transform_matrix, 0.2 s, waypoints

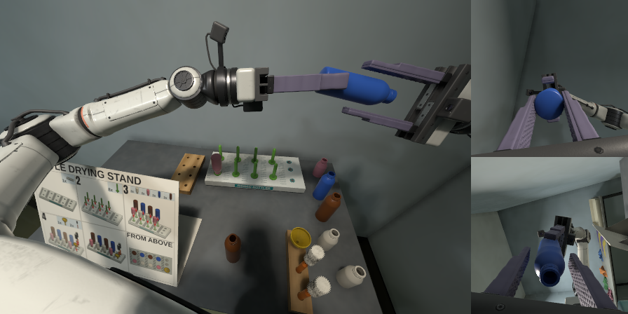R 506 -81 438, -20 96 17, -40 8 -91, 66. L 495 -27 448, 30 -95 7, -89 -25 37, 43. Base. Head 20 44. Camera 147 28 560, 67 25 -70, 34 -94 0
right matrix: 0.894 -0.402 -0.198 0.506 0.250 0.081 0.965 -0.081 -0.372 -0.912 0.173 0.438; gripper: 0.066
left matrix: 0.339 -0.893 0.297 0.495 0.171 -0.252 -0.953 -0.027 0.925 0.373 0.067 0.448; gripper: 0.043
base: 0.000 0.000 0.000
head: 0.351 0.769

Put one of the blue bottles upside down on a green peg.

right matrix: 0.894 -0.403 -0.198 0.506 0.250 0.081 0.965 -0.081 -0.372 -0.912 0.173 0.438; gripper: 0.068
left matrix: 0.339 -0.893 0.297 0.495 0.171 -0.252 -0.953 -0.027 0.925 0.374 0.067 0.449; gripper: 0.033
head: 0.349 0.770
